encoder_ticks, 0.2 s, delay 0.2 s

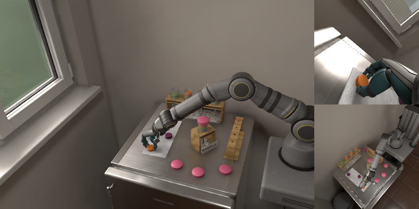R joints 1 56 15 71 -55 28 62, 663 59 23, -1 0 -100, 97 -24 -1, 31, tips 13 17 105, 18 61 106, 3 61 106. Torso joints 574. Base. Camera 177 933 906, 37 -75 -55, -92 -39 -8
2061,2685,2218,2858,1418,2365,2750,31,13,17,105,18,61,106,3,61,106,574,0,0,2048

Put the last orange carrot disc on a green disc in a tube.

2065,2676,2225,2859,1423,2373,2742,14,14,29,102,17,53,104,3,56,105,574,0,0,2048
